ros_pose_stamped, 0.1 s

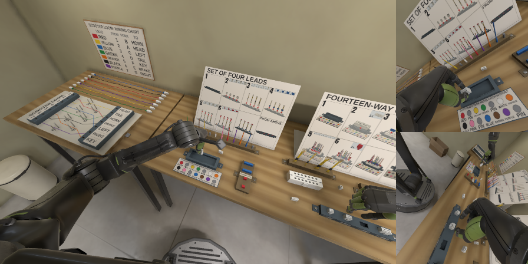R 291 -491 872, 1 1 -100, 31 95 2, 13, tips 14 27 124, 15 67 126, 6 43 74, -10 40 66, -21 39 60. L 476 36 887, -3 1 -100, -98 21 3, 1, tips 16 -35 124, 16 -59 125, 7 -45 65, -10 -42 59, -22 -40 53. Base. Head 6 49. Camera 100 5 1427, 66 7 -75, 10 -99 0
right_pose: {position: {x: 0.2908, y: -0.4910, z: 0.8717}, orientation: {x: 0.155, y: 0.988, z: 0.008, w: 0.004}}
right_gripper: {position: 0.0130}
right_thumb: {thumb_x: 0.0145, thumb_y: 0.0270, thumb_z: 0.1243}
right_index: {index_x: 0.0153, index_y: 0.0671, index_z: 0.1256}
right_middle: {middle_x: 0.0062, middle_y: 0.0430, middle_z: 0.0737}
right_ring: {ring_x: -0.0100, ring_y: 0.0404, ring_z: 0.0663}
right_little: {little_x: -0.0211, little_y: 0.0394, little_z: 0.0599}
left_pose: {position: {x: 0.4760, y: 0.0362, z: 0.8871}, orientation: {x: 0.628, y: -0.778, z: -0.013, w: 0.011}}
left_gripper: {position: 0.0015}
left_thumb: {thumb_x: 0.0156, thumb_y: -0.0353, thumb_z: 0.1244}
left_index: {index_x: 0.0163, index_y: -0.0588, index_z: 0.1255}
left_middle: {middle_x: 0.0068, middle_y: -0.0447, middle_z: 0.0654}
left_ring: {ring_x: -0.0100, ring_y: -0.0421, ring_z: 0.0588}
left_little: {little_x: -0.0217, little_y: -0.0404, little_z: 0.0534}
base: {forward: 0.0000, left: 0.0000, turn_left: 0.000}
head: {pan: 0.104, tilt: 0.850}

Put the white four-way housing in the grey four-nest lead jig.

right_pose: {position: {x: 0.2907, y: -0.4908, z: 0.8717}, orientation: {x: 0.155, y: 0.988, z: 0.008, w: 0.004}}
right_gripper: {position: 0.0132}
right_thumb: {thumb_x: 0.0147, thumb_y: 0.0273, thumb_z: 0.1243}
right_index: {index_x: 0.0149, index_y: 0.0664, index_z: 0.1256}
right_middle: {middle_x: 0.0061, middle_y: 0.0431, middle_z: 0.0739}
right_ring: {ring_x: -0.0101, ring_y: 0.0404, ring_z: 0.0664}
right_little: {little_x: -0.0208, little_y: 0.0394, little_z: 0.0600}
left_pose: {position: {x: 0.4760, y: 0.0355, z: 0.8871}, orientation: {x: 0.627, y: -0.779, z: -0.013, w: 0.012}}
left_gripper: {position: 0.0000}
left_thumb: {thumb_x: 0.0163, thumb_y: -0.0405, thumb_z: 0.1231}
left_index: {index_x: 0.0169, index_y: -0.0536, index_z: 0.1240}
left_middle: {middle_x: 0.0067, middle_y: -0.0450, middle_z: 0.0647}
left_ring: {ring_x: -0.0101, ring_y: -0.0422, ring_z: 0.0589}
left_little: {little_x: -0.0214, little_y: -0.0403, little_z: 0.0535}
base: {forward: 0.0000, left: -0.0012, turn_left: -0.005}
